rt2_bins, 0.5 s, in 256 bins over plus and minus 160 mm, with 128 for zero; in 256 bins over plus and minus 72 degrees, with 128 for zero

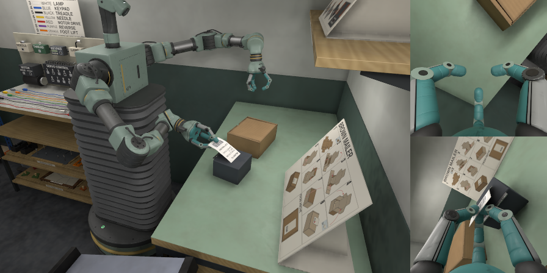R 550 -146 114, 96 -23 -14, -13 3 -99, 0, tips 0 -7 147, 6 5 146, -6 5 146. L 631 328 178, 16 -13 -98, -51 -86 4, 49, tips 0 33 133, 28 -16 133, -28 -16 133. Base. Camera 803 -1009 645, -28 82 -49, 94 33 1

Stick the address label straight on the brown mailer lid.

0 133 143 167 128 128 128 255 128 128 128 128 128 128 128 128 128 152 93 126 131 122 122 167 128 128 128 128 128 128 128 128 128 128 128 128
